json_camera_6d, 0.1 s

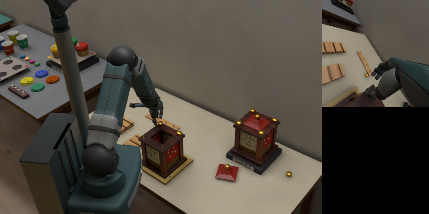R -18 58 1915, 7 81 59, 29 -58 76, 36, tips 16 23 125, 24 74 126, 6 73 125. Base. Camera 1361, -7 -81 -59
{"arm": {"position": [-0.018, 0.058, 1.915], "rotation": [-0.954, -0.120, 0.273, 0.291, -0.576, 0.763], "gripper": 0.036, "thumb": [0.016, 0.023, 0.125], "index": [0.024, 0.074, 0.126], "middle": [0.006, 0.073, 0.125]}, "base": [0.000, 0.000, 0.000]}

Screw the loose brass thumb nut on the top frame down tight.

{"arm": {"position": [-0.001, 0.068, 1.901], "rotation": [-0.944, -0.141, 0.297, 0.323, -0.575, 0.752], "gripper": 0.038, "thumb": [0.015, 0.020, 0.125], "index": [0.024, 0.073, 0.126], "middle": [0.006, 0.073, 0.125]}, "base": [0.000, 0.000, 0.000]}
